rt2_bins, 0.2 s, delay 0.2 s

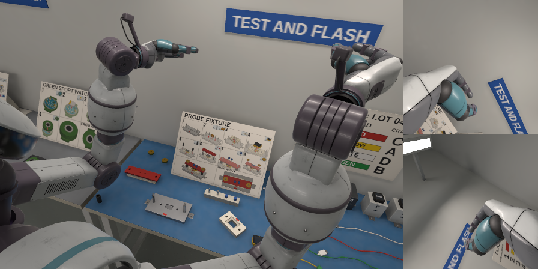R 666 -419 705, 87 48 11, 47 -88 6, 9, tips 21 37 153, 23 79 155, 8 54 93. L 757 23 596, 62 -78 -3, -74 -60 30, 9, tips 21 -37 153, 23 -79 155, 8 -54 93. Camera 50 -398 858, 72 37 -59, 49 -87 4

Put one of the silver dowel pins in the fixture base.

0 128 128 128 128 128 128 236 128 128 128 128 128 128 128 128 128 125 122 89 148 129 112 236 128 128 128 128 128 128 128 128 128
